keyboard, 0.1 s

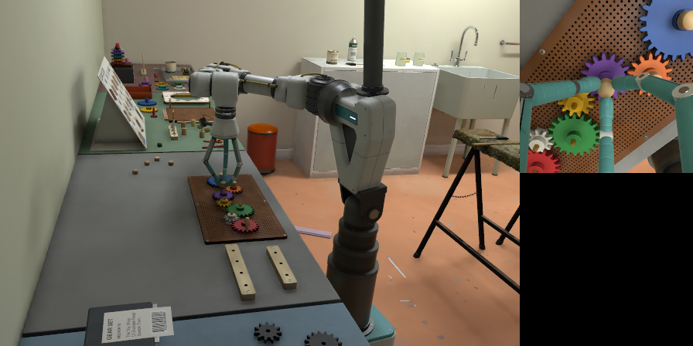R -77 561 1314, 0 100 1, 89 -1 46, 14, tips 0 -14 199, 11 6 199, -12 7 199. Base. Camera 625, 2 37 93, 100 -6 0

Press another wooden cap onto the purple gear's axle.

> x14
